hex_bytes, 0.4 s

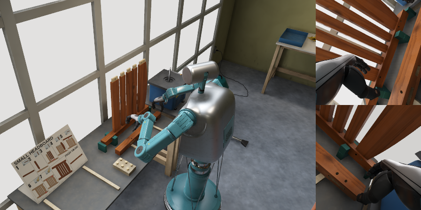R 79 1371 1823, 0 100 0, -85 0 53, 60, tips 15 9 125, 21 84 126, 4 84 125. L -123 1302 1509, -44 90 -2, 56 25 -79, 60, tips 15 -9 124, 21 -84 125, 4 -84 125. Base. Camera 1474, 3 59 81, 100 -6 0

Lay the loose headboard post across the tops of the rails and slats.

80080080080080080061480080080080080080080080080060E99BA2C5EA9F85E860D800800800800800800800800800800800800
